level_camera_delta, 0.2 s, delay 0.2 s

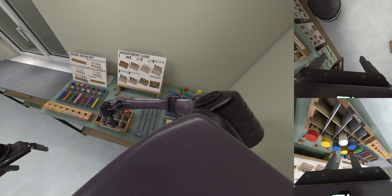R -261 639 360, -28 83 49, -87 0 -50, 42. L -555 565 47, 0 100 0, -76 0 -65, 110. Base. Head -41 54. Camera 1633, 0 81 58, 100 0 0

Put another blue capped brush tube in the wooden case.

R562431523500502500500 L500500500 B500500500
